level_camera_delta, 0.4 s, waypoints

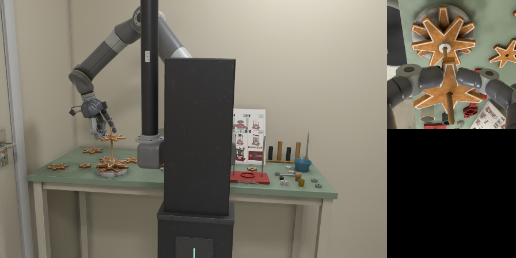R -402 327 1429, 25 96 10, 2 -11 99, 13, tips 0 -22 158, 30 94 177, 0 15 161, -30 94 176. Base. Camera 491, 0 19 98, 100 -2 0

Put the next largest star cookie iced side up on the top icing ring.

R500570499500500500487t500514492i500501499m500479487r500501500 B500500500
